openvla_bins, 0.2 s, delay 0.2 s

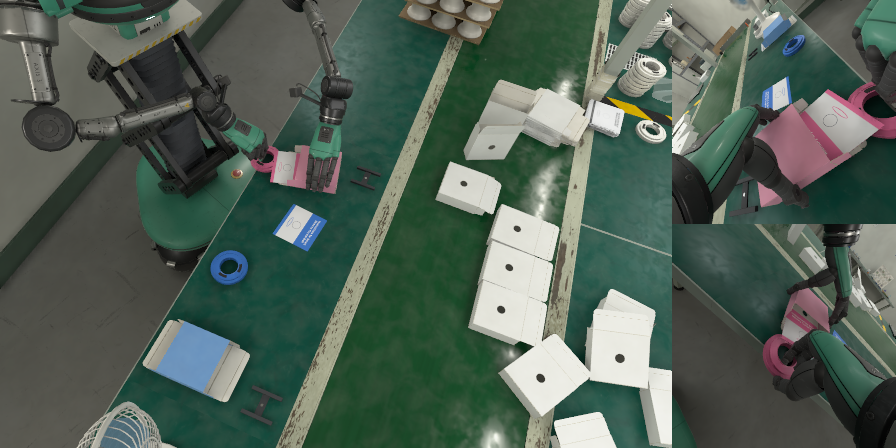R -227 -192 1285, -6 51 86, 98 21 -6, 8, tips 15 31 124, 16 63 125, 7 45 63, -10 42 56, -22 41 51. L -51 -151 1254, -8 54 84, 22 -81 55, 96, tips 15 24 117, 21 -115 120, 4 -117 120, -12 -118 115, -28 -114 95. Base. Camera 1039, 6 -50 -86

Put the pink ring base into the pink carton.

128 128 128 128 128 128 0 128 128 128 128 128 128 128 128 128 128 128 128 128 128 128 128 128 128 128 128 128 253 128 128 127 128 129 128 128 126 126 128 128 128 128 128 128 128 128 128
